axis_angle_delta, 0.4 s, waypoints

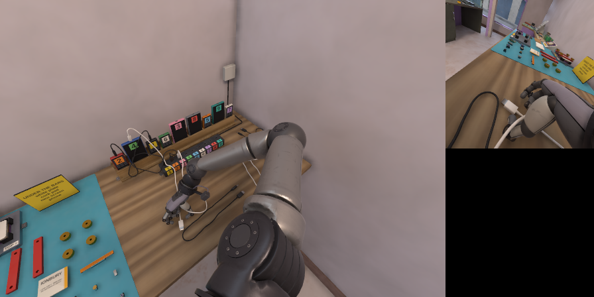R 332 -231 864, -28 27 -92, 67 74 2, 25, tips 13 13 91, 13 66 93, 5 37 63, -8 34 55. Base. Head -63 46. Camera 87 -74 1493, 31 -61 -72, -89 -45 0

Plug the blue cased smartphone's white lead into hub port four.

position: 0.3 -1.4 1.1; rotation: -0.70 -0.71 0.02 18.1; gripper: 6.0; thumb: 0.1 -2.3 1.3; index: 0.0 2.3 1.1; middle: 0.0 0.0 -0.1; ring: 0.0 0.0 0.0
